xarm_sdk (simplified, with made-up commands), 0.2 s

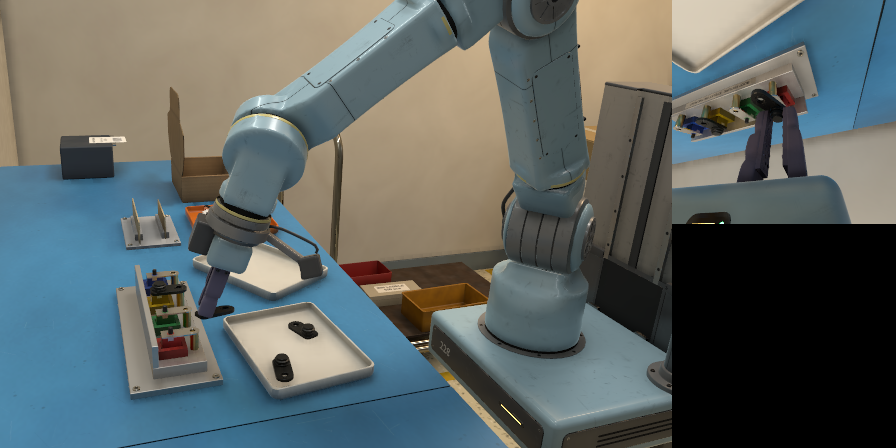R 589 84 87, 33 -5 -94, 18 98 1, 12. Camera 701 733 419, -35 -87 -34, -93 35 5
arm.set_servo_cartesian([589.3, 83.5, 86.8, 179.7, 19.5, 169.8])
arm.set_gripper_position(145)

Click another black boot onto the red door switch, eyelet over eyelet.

arm.set_servo_cartesian([623.4, 76.0, 82.0, 179.7, 19.4, 155.8])
arm.set_gripper_position(101)
